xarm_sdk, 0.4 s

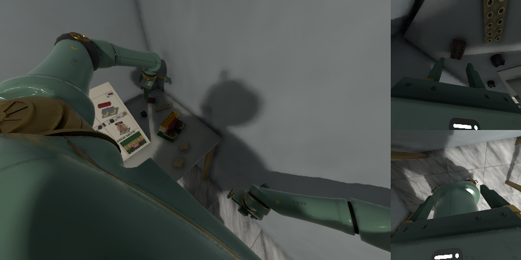R 322 -70 635, 0 0 -100, 0 -100 0, 110. L 430 650 818, -19 30 -93, -84 -53 0, 52. Base. Head 40 54. Camera 142 47 1313, 44 37 -81, 64 -77 0
right.set_servo_cartesian([321.8, -69.6, 635.2, -179.9, 0.2, 0.0])
right.set_gripper_position(850)
left.set_servo_cartesian([430.1, 650.4, 817.7, 180.0, 21.0, -57.7])
left.set_gripper_position(400)
base.move(0.0, 0.0, 0.0)
head.move(40.1, 54.5)

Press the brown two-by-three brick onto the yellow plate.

right.set_servo_cartesian([321.7, -69.6, 635.2, -179.9, 0.2, 0.0])
left.set_servo_cartesian([431.1, 651.1, 817.0, 180.2, 21.1, -57.2])
base.move(0.2, 0.1, 0.0)
head.move(40.0, 54.5)
